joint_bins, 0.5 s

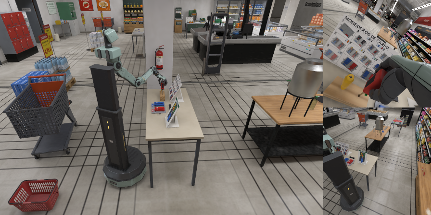R joints 15 37 72 -31 -87 53, 728 -273 1088, 1 -1 -100, 30 -95 1, 36, tips 20 27 149, 31 81 150, 8 83 150, -14 52 67. Torso joints 823. Base. Camera -1429 -1126 2133, 79 32 -52, 37 -93 0

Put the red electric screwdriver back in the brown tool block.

128 122 116 127 144 138 46 128 128 128 128 128 128 128 128 128 128 128 128 128 128 128 128
